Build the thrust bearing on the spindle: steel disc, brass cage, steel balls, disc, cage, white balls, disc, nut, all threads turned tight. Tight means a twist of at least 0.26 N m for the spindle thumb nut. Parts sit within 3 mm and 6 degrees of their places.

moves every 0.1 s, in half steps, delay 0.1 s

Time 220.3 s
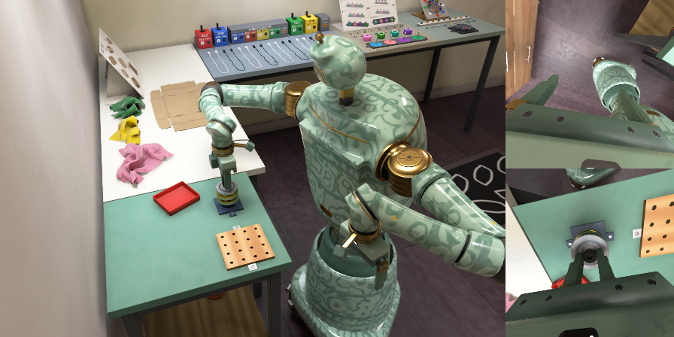C536 R469711514500600500533500406025e457664585 L556701414507600504451500587110e617660383

hold
R500498500500508500500
R500498500500512500500
hold
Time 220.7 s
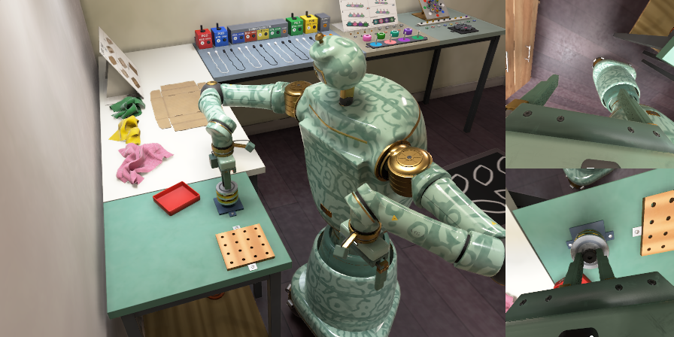C536 R469711514500600500528500404025e457663585 L556701414507600504451500587110e617660383

hold
R500498502500508500500
R500498502500512502500
hold
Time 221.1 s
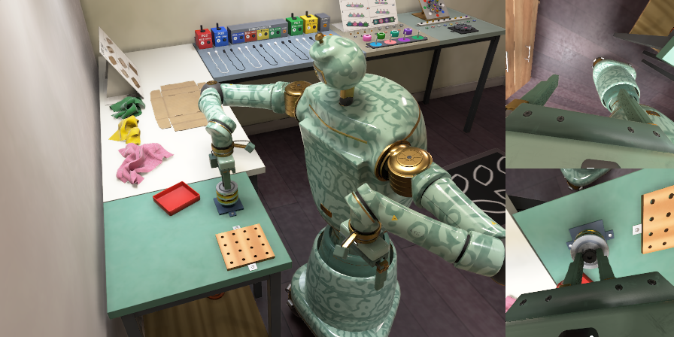C536 R469711514500600500525500403025e457663586 L557701414507600504451500587110e617660383

hold
R502498500500508500500
R502498500500512500500
hold
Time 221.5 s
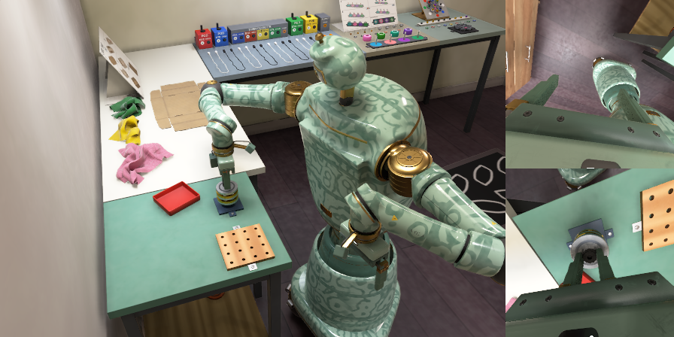C536 R469711514499600500521500402025e457663586 L556701414507600504451500587110e617660383

hold
R500498502500508500500
R500498502500512500500
hold
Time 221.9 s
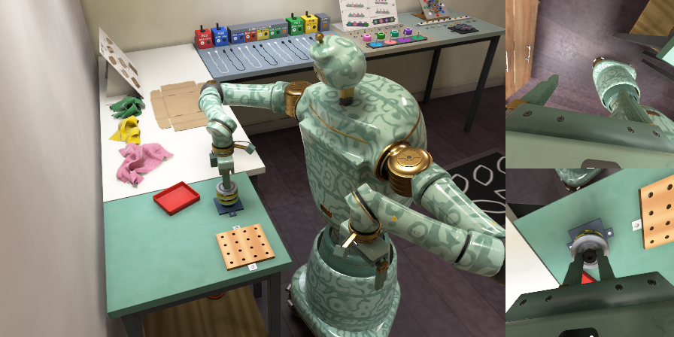C536 R469711514499600500516500401026e457663586 L556701414507600504451500587110e617660383

hold
R500500500500510500500
R500500500500516500500
R502500502500514500500
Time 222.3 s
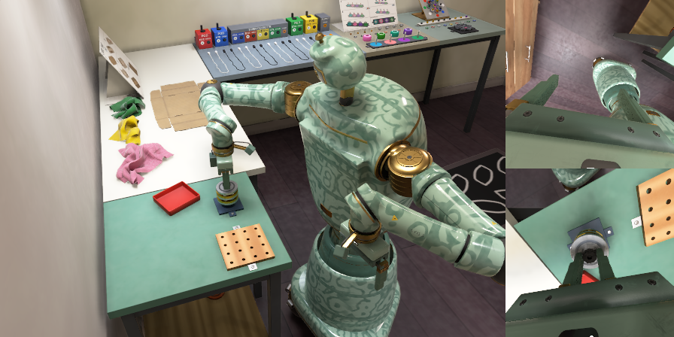C536 R469711514499600500511500401026e457662586 L557701414507600504451500587110e617660383

hold
hold
hold
R502498500500508500500
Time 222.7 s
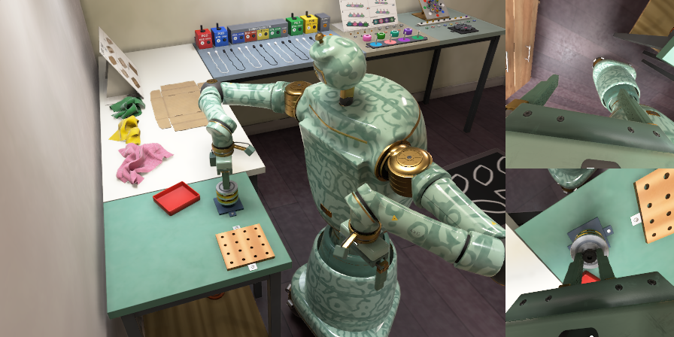C536 R469711514499600500507500400026e457662586 L557701414507600504451500587110e617660383

R502498500500514500500
R500498500500512500500
hold
hold
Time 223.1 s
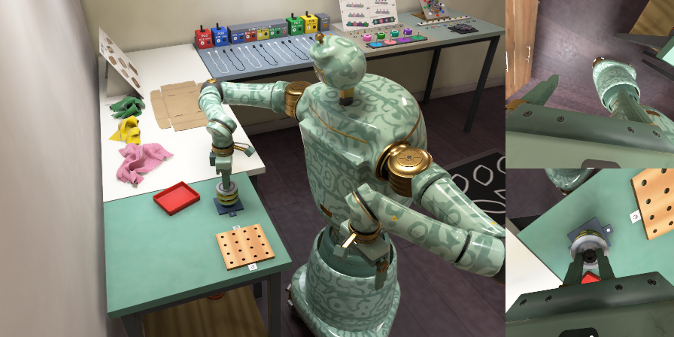C536 R469711514499600500500500400026e457661586 L557701414507600504451500587110e617660383

R500498502500508500500
R500498502500516500500
hold
hold
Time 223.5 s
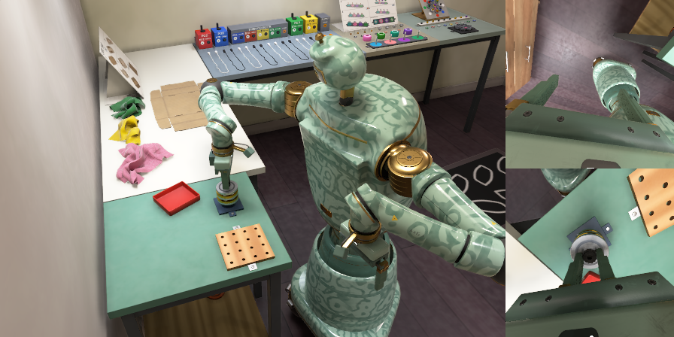C536 R469711514499600500493500400026e457661586 L556701414507600504451500587110e617660383

hold
R502500500500508500500
R502500500500516500500
hold
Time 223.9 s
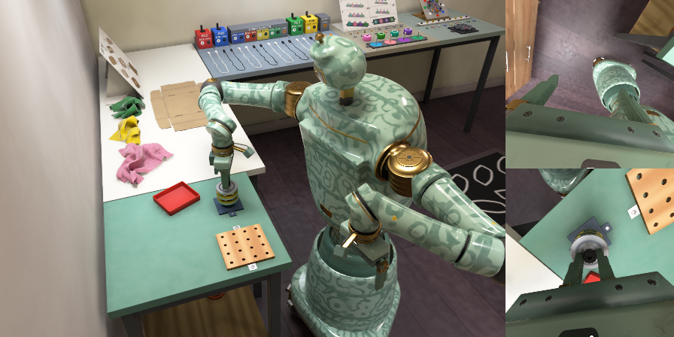C536 R469711514499600500489500401025e457661586 L557701414507600504451500587110e617660383

hold
R500500502
R500500502500502500500
hold
hold
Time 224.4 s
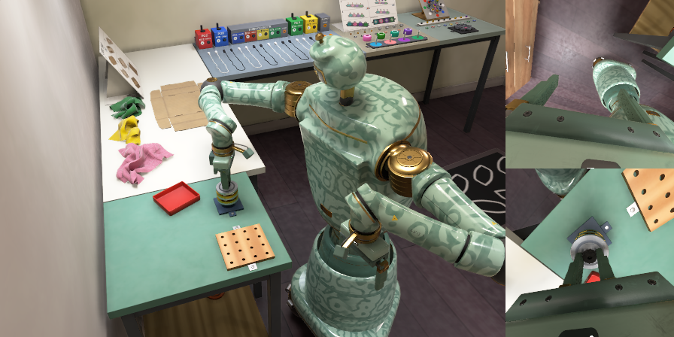C536 R469711514500600500485500401025e457660586 L557701414507600504451500587110e617660383

R500500502500508500500
R500500502500514500500
R500500502500512500500
hold
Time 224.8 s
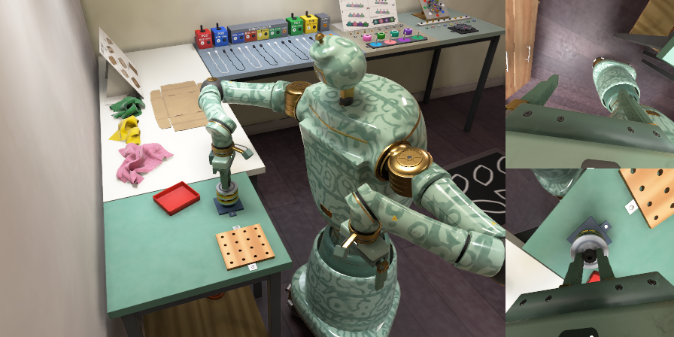C536 R469711514500600500480499402025e457660586 L557701414507600504451500587110e617660383

hold
R502498500500510500500
R502498500500516500500
hold
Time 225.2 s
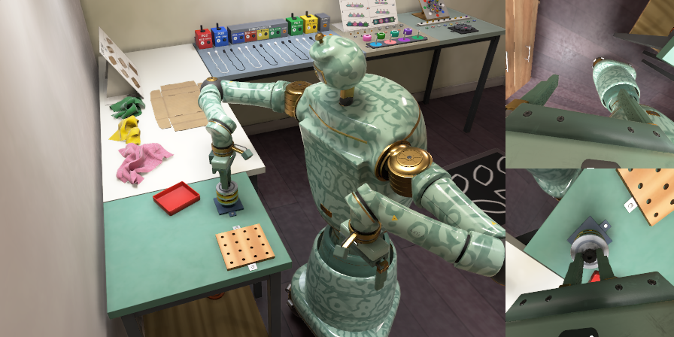C536 R469711514500600500476500403025e457660586 L556701414507600504451500587110e617660383

R500500502500506500500
hold
hold
R500500502502508500500
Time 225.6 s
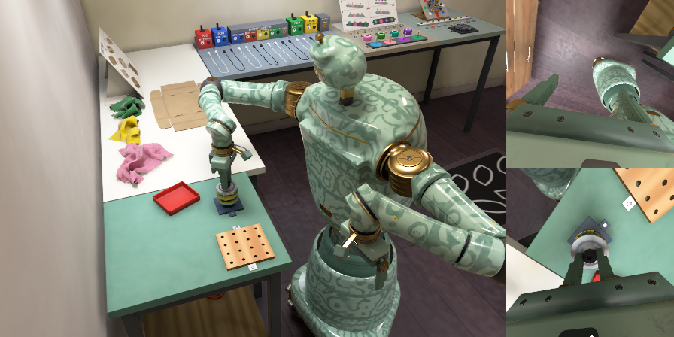C536 R469711514500600500473499404025e457660586 L557701414507600504451500587110e617660383

R500500502502512500500
hold
hold
R502498500500506500500
